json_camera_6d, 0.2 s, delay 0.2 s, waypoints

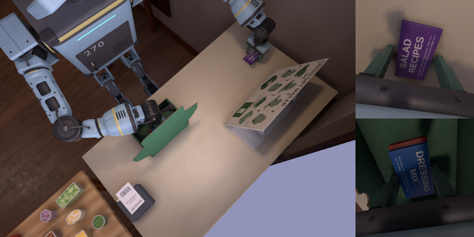R -92 37 1051, 8 32 94, 68 67 -29, 53. L 420 -349 1170, 9 31 95, -65 -70 29, 71. Base. Camera 1049, -9 -31 -95
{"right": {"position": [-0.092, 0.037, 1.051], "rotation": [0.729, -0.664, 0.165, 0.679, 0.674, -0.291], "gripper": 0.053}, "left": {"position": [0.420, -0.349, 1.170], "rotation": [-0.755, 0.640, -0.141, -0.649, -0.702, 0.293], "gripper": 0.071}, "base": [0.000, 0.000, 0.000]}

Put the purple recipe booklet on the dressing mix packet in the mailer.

{"right": {"position": [-0.091, 0.037, 1.054], "rotation": [0.729, -0.664, 0.164, 0.679, 0.674, -0.291], "gripper": 0.069}, "left": {"position": [0.421, -0.349, 1.172], "rotation": [-0.756, 0.639, -0.141, -0.648, -0.702, 0.294], "gripper": 0.040}, "base": [0.000, 0.000, 0.000]}
